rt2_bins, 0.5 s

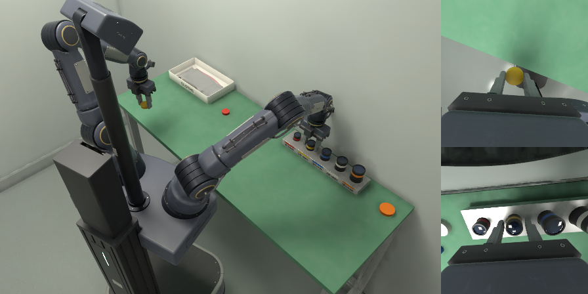R 549 -416 898, 0 0 -100, -30 -95 0, 45. L 349 256 981, 0 1 -100, 0 -100 -1, 38. Base. Camera -549 -680 2002, 59 37 -72, 52 -86 -2

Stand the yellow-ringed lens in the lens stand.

0 128 129 151 128 128 128 151 128 128 128 128 128 128 189 128 128 128
